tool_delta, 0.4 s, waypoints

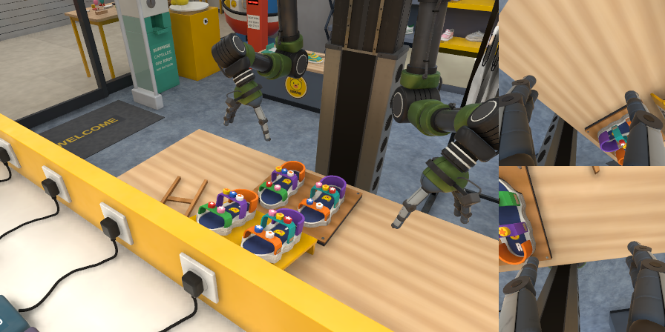R -24 544 982, -6 100 4, -80 -7 60, 126, tips 0 -75 146, 12 74 146, -12 74 147. L 374 556 580, 0 100 0, -99 0 -14, 126, tips 0 75 145, 12 -74 146, -12 -74 146. Base. Camera 691, -2 57 82, 100 3 0

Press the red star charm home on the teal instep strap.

done
